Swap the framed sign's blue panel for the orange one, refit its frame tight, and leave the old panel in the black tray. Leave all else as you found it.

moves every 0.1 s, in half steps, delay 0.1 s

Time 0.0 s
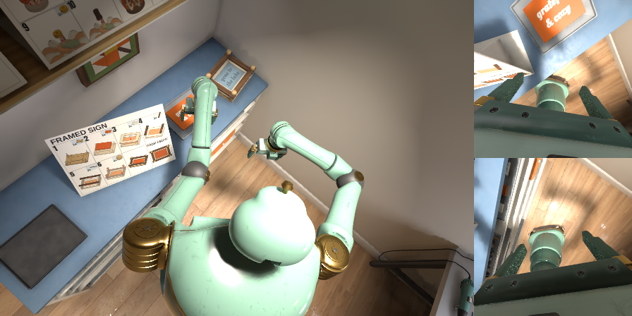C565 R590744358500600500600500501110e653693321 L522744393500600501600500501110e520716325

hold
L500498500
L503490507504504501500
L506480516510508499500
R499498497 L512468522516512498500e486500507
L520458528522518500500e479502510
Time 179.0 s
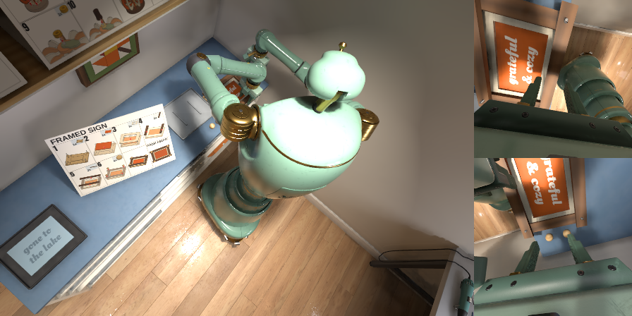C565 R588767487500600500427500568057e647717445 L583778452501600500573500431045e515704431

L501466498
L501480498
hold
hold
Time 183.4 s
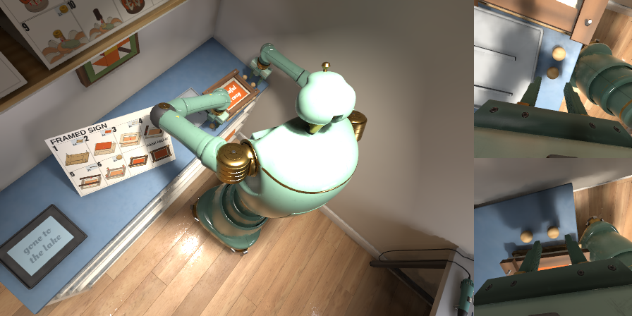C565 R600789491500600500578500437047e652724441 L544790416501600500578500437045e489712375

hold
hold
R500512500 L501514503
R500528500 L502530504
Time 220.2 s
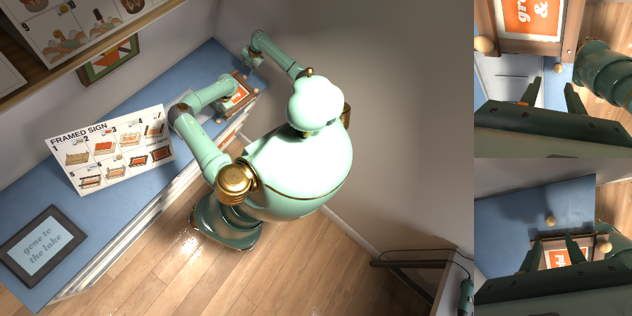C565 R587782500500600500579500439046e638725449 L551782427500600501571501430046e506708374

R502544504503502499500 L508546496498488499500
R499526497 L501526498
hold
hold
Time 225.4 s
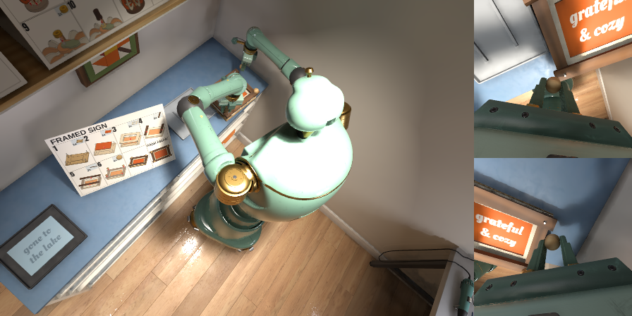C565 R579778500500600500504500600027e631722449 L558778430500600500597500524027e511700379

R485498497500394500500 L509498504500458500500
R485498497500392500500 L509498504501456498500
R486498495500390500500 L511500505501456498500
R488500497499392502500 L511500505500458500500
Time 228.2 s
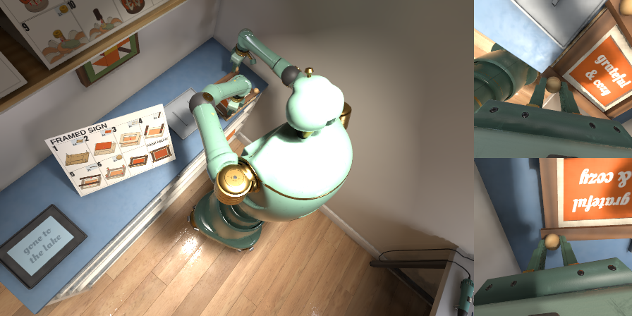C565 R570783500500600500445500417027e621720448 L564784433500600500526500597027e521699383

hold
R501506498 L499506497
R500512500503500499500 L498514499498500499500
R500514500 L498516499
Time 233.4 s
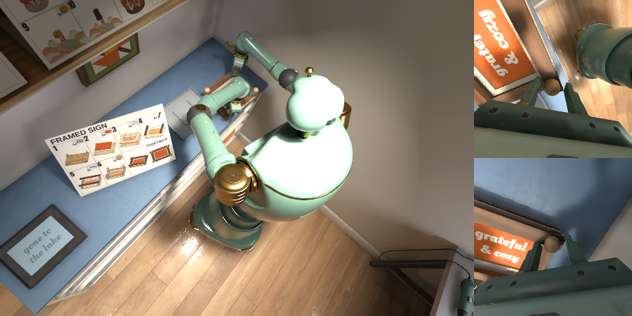C565 R570787500500600501492499600046e619722446 L564788433500600500540500408046e520711379

R500500500500392500500 L501500498498392499500
R498498499500392500500 L501500498499392502500
R501498498500392500500 L500498500499392502500
R500498500500390500500 L500498500498390499500e503482509
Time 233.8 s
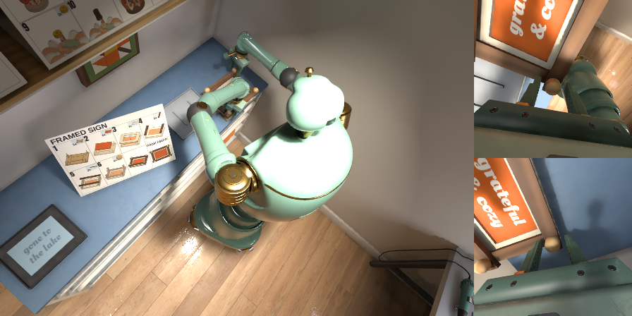C565 R570787500500600500428500570046e619721446 L564788433500600500590500457046e520710380

R500500500498390499500 L501500498498390499500
R500498500498390499500 L500498500500390500500
R501498498500392500500 L501498498500392500500
R501500498500390500500 L501498498500392500500
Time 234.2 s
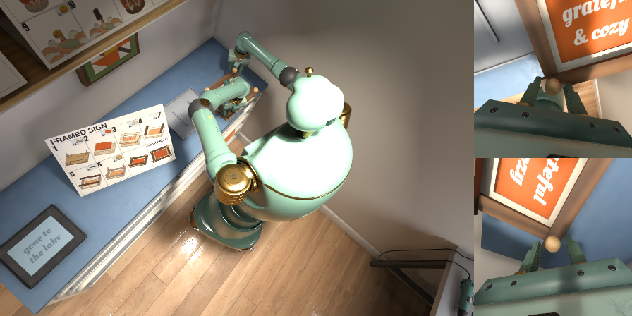C565 R570787500500600500400500493046e619721447 L564788433500600500592500539046e521706381

R501500498500390500500 L501500498497390501500
R500498500500400500500 L501500498498398499500
R502500501500436500500 L500498500500436500500
R500500500500478500500
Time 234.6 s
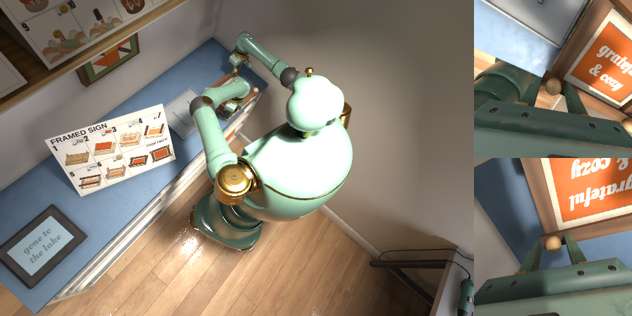C565 R570787500500600501441501419046e619721447 L564788433500600500530500595046e522703382

L501498498500498500500
L501500498500500500500
hold
R501498498
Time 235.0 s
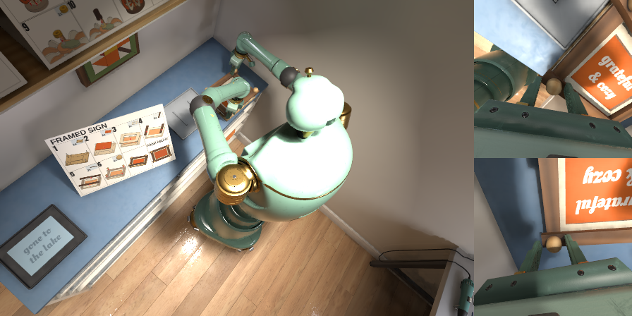C565 R570787500500600501445501417046e619721447 L564788433500600500526500597046e522703382

hold
hold
hold
R497496498497500501500 L500494500
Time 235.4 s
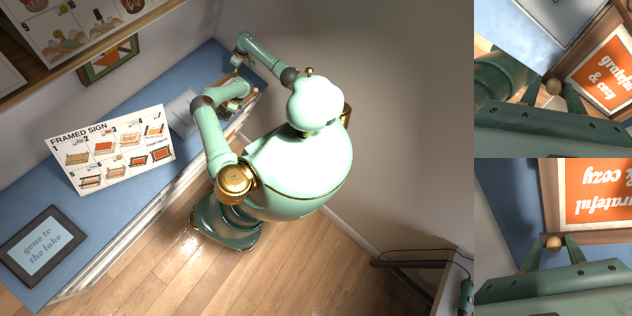C565 R570787500500600501444501417046e620721447 L564788433500600500526500597046e522703382

R495492497497500501460 L500492500500500500460
R497494498499500502460 L500494500500500500460
R500498500500500500468 L500496500500500500471
hold
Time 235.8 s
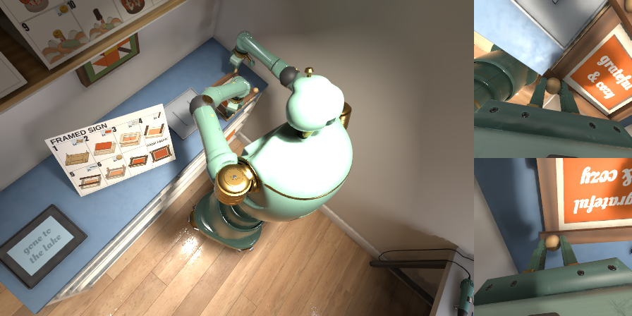C565 R570786499500600499444499417027e619721447 L564787433500600500526500597026e521703382

R500498500500508500500 L500498500500508500500
R501498498500546500500 L500498500502548501500
R501498498500586500500 L500496500502588501500e497506498
R501498498501606498500e503498502 L500496500503606499500
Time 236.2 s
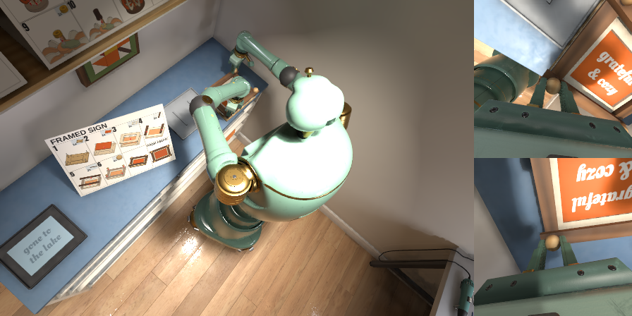C565 R570786500500600499426499433027e619721447 L564787433500600500549500587026e521704382

R499498497501608498500 L503498499501608498500
R499498497501608498500 L502496501501608498500
R499498497501610498500 L502496501503610499500
R499498497500610500500 L502498501503610499500
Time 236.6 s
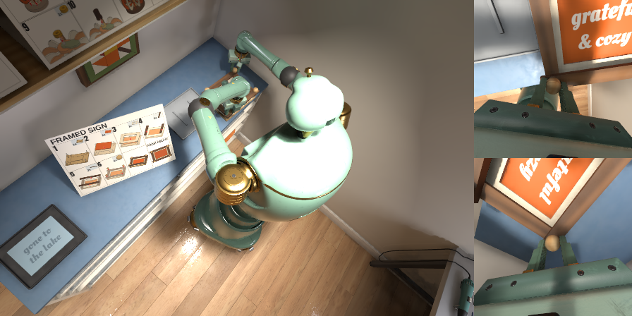C565 R570786500500600500400500509027e619721447 L564787433500600499597500523026e520707381

R499498497500610500500 L500498500501610498500e498508496
R501498496498608499500 L500496500501608498500
R499498497501608498500 L501498498501608498500
R499498497501610498500 L501498498503610499500
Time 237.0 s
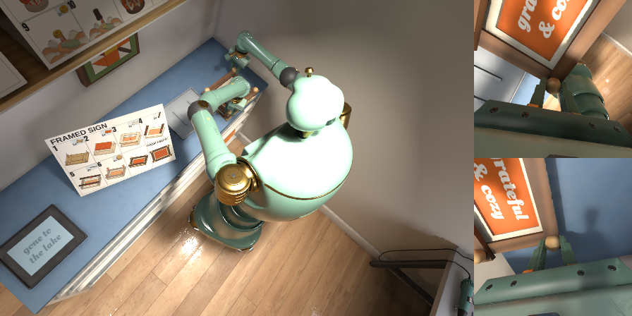C565 R570786500500600500432500573027e619721447 L564787433500600499588500452026e520709380

R499498497500610500500 L501498498503610499500
R499498497500610500500 L501498498501610498500
R498498499500610500500e497494501 L501498498500610500500
R500498500500610500500 L501498498500610500500
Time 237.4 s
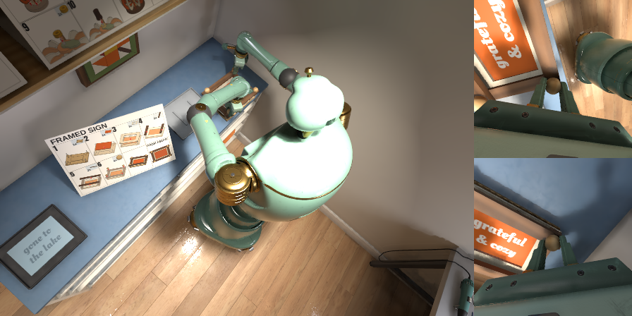C565 R570786499500600500509500600027e619722446 L564787433500600500523500403026e520712379

R500498500500610500500 L501498498501610498500
R502498501500610500500 L502498497501610498500e497504498
R502498501501608498500 L501498496503608499500
R502498501501610498500 L501498496503610499500
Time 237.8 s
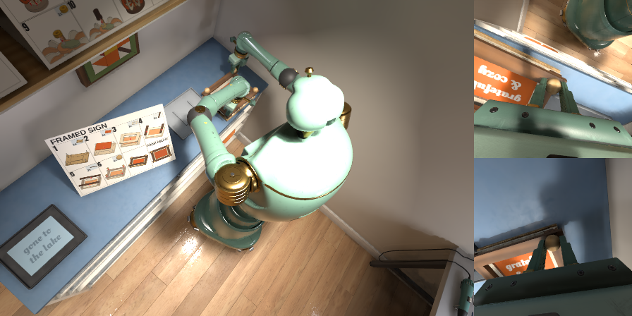C565 R570786499500600499586501552027e618722446 L564787434500600500435500424026e520715378

R503498502501612498500 L501498496500612500500
R503498502501610498500 L501498496500610500500
R505498503501610498500 L501498496500610500500
R505498503502610497500 L501498496500610500500
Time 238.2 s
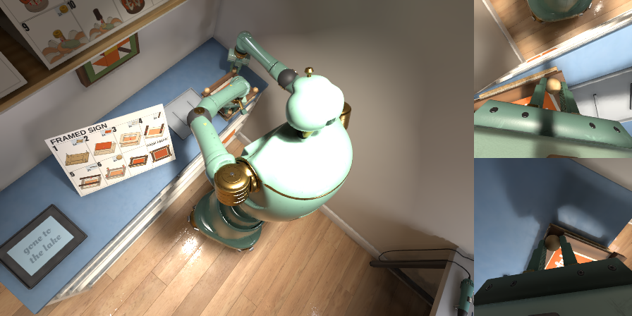C565 R569786499499600499596501471027e617723445 L564787434500600500400500498026e521717377

R505498503502602497500 L501498496500602500500
R503498502501562498500e501496503 L501498496500562500500
R503498502501522498519 L501498496500522500520
hold
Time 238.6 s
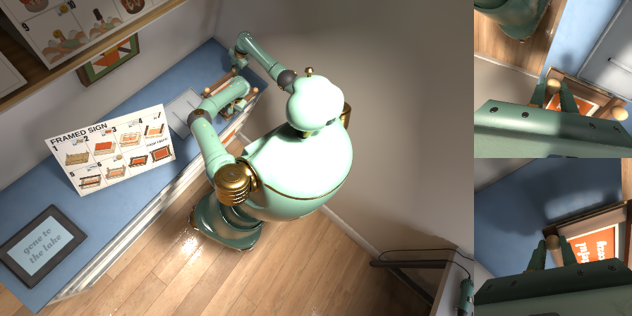C565 R570786499499600499563500422032e617723445 L564787434500600500416500554026e521718377

hold
R501500498
R501500498500492500500 L498498499500492500500
R501500498500454500500 L500498500500452500500e496490502
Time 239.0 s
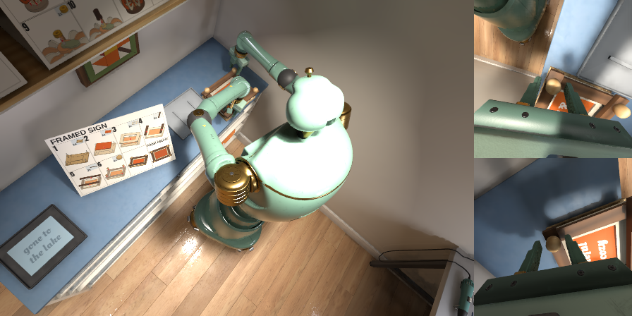C565 R570786500500600500563500422046e617723445 L564787433500600500416500555046e521718377

R501498498500412500500 L501500498500412500500
R500498500500394500500 L501500498500396500500
R500498500499392502500 L501498498500392500500
R500498500499390502500 L500498500498390499500
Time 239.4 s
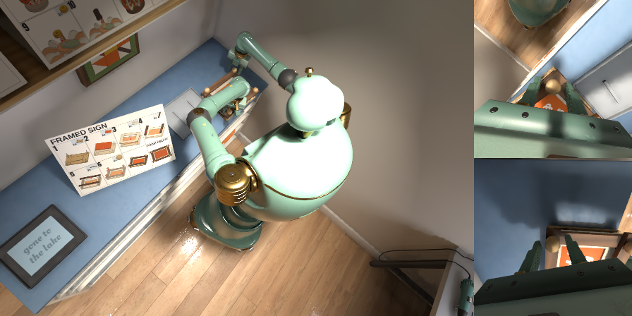C565 R570786500500600500597500477046e618723445 L564787433500600500400500492046e520716377

R501498498500390500500 L500498500498390499500
R501498498500392500500 L501498498500390500500e498486506
R500500500500390500500 L501500498500390500500
R500498500500390500500 L501500498500390500500
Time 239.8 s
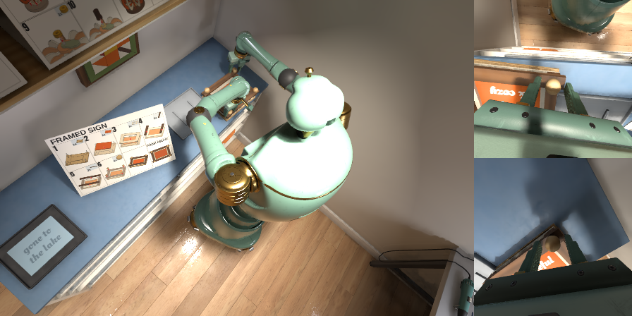C565 R570786499500600500588500547046e618722446 L564787433500600500432500427046e520715378

R501498498500390500500 L500498500497392501500
R500498500499392502500 L500498500497392501500
R500500500499390502500 L501498498500390500500
R498498499500390500500 L501498498500390500500e498484506
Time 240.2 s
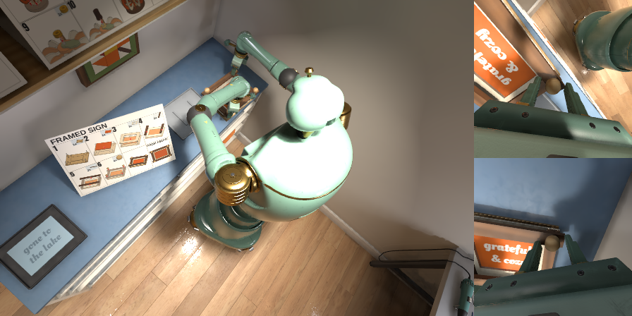C565 R570786500499600499513501599046e618722446 L564787433500600500519500402046e520712379

R499498497500392500500 L501498498498392499500
R500498500500390500500 L501500498498390499500
R500498500499390502500 L500500500500390500500
R498498499499390502500 L500498500500390500500
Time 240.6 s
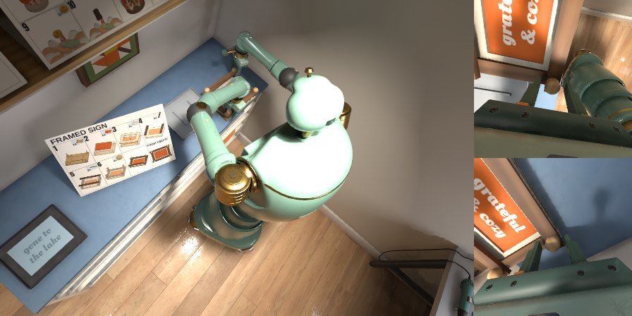C565 R570786500500600500435500576046e618721446 L564787433500600500586500448046e520710380

R501500498500392500500e505494503 L501498498498392499500
R501500498500392500500 L501498498498392499500e504482508
R500498500499392502500 L500498500500392500500
R500498500499390502500 L501500498500390500500
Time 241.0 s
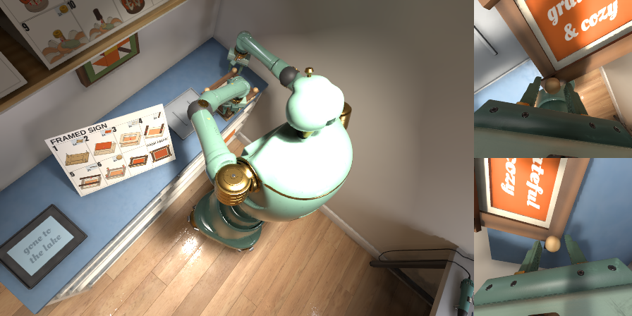C565 R570786499500600499401500513046e618720447 L564787433500600500598500519046e520707381

R498498499501390503500 L501500498498390499500
R500498500501392503500 L501498498498392499500
R501498498500398500500 L500498500500398500500
R501498498500436500500 L500498500500436500500e506484506
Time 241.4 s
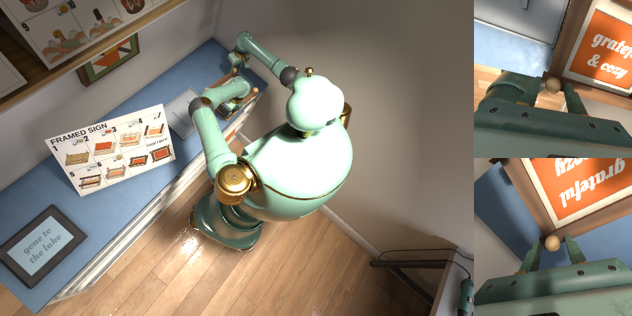C565 R570786499500600500424499436046e619720447 L564787433500600500552500585046e521704382

hold
R500500500500498500500 L501498498500498500500
R500500500
hold
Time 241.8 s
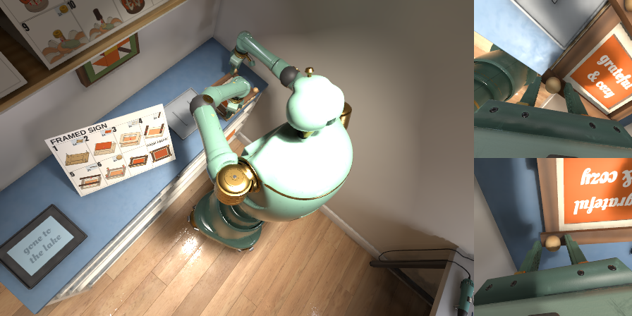C565 R570786499500600500445500417046e619720447 L564787433500600500526500597046e522702382

hold
L500500500
hold
hold
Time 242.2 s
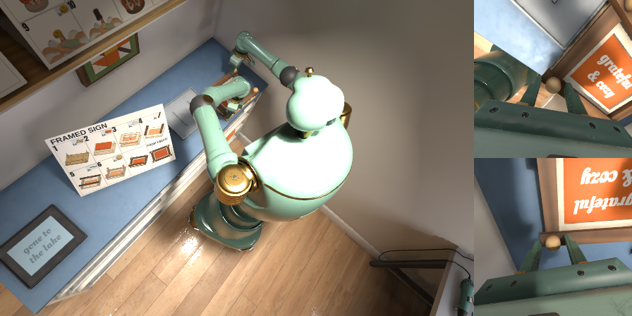C565 R570786499500600500445500417046e619720447 L564787433500600500526500596046e522702382

hold
hold
R498498499500500500460 L498500499500500500460
R498498499502500501460 L498500499500500500460
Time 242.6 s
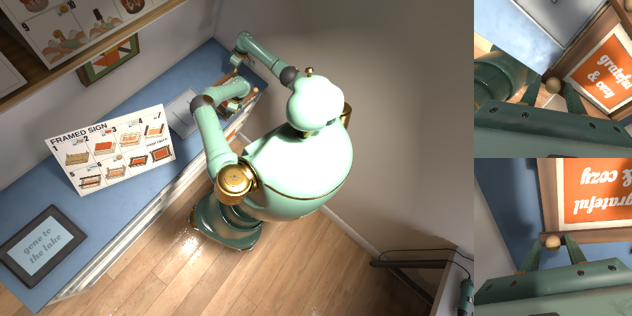C565 R570786499500600500445500417046e619720447 L564787433500600500526500596046e522702382

R498498499502500501465 L500500500500500500468
hold
R500500500500508500500 L501498498500506500500
R500500500500546500500 L501498498500546500500
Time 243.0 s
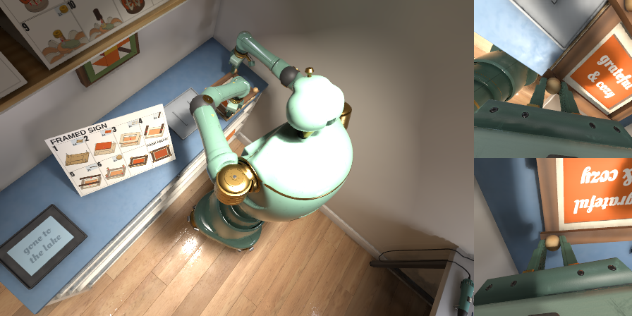C565 R569786499500600500444500417027e619720447 L564787433500600500527500596026e521702382

R500500500500588500500 L501500498502588501500
R500500500500608500500 L500500500502606501500
R501500498500610500500 L500500500500608500500
R499500497501610498500 L500500500500610500500
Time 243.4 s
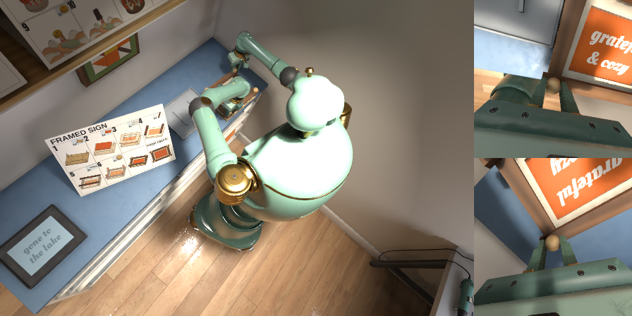C565 R569786500500600500409500458027e618720447 L564787433500600500573500568026e521705382

R499500497501610498500e501498503 L500498500502610501500
R499500497500608500500 L500498500502608501500
R501500498500608500500 L502500501500610500500
R501500498500610500500 L502500501500610500500e502508497
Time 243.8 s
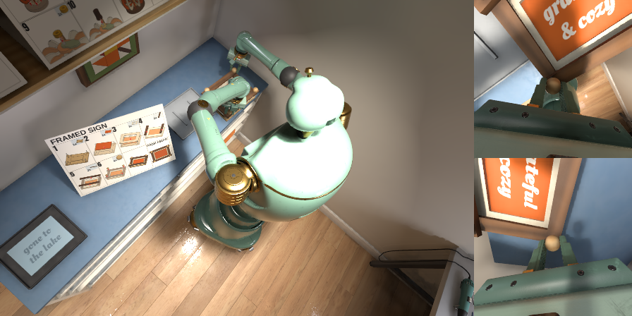C565 R570786500500600500413500549027e619721447 L564787433500600500598500482026e520710380

R499500497500610500500 L503500499501610498500
R499500497500608500500 L503500499501608498500
R499500497500610500500 L503500499501608498500
R500500500500610500500 L503500499501610498500
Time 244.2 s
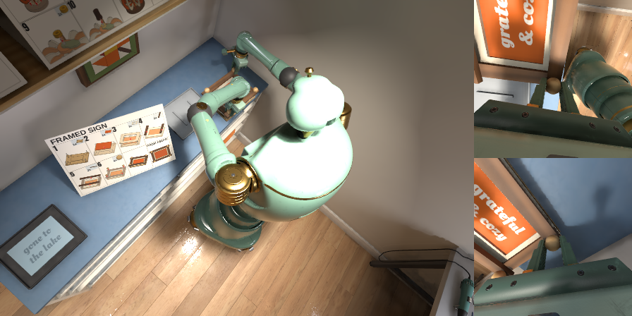C565 R570786500500600500478500597027e618721446 L564787433500600500552500415026e520712379

R500500500500610500500 L503500499501612498500
R500500500501610498500 L501500498501610498500e498506496
R502500501501610498500 L501500498501608498500
R502500501501610498500 L502500497500610500500
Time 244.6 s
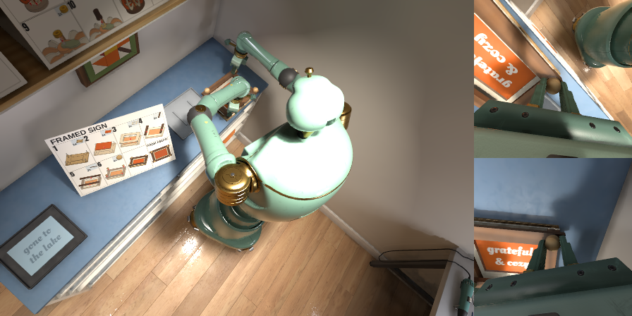C565 R570786499500600500549500587027e618722446 L564787433500600500481500402026e520713379

R502500501503608499500 L502500497500610500500
R503500502503610499500 L501500496501610498500
R503500502501612498500e503500502 L501500496501610498500
R503500502501608498500 L501500496500608500500
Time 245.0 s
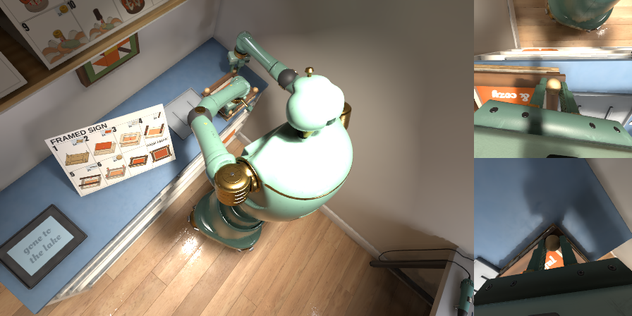C565 R569786499500600500598501522027e617723445 L564788434500600500414500449026e521716378

R505500503501610498500 L501500496500610500500e497502498
R505500503501608498500 L501500496500608500500
R505500503501604498500 L499500494500604500500
R506500502502564497500 L498500496500564500500
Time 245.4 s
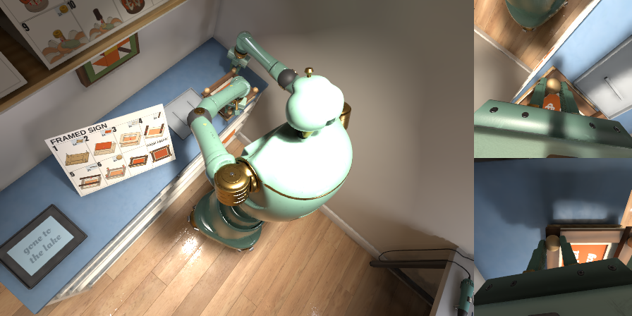C565 R569786499499600499582500443027e617723445 L564788434500600500404500528026e521717377

R506500502502522497519 L501500496500522500520
R506500502501504498500
hold
R500498500 L498498499
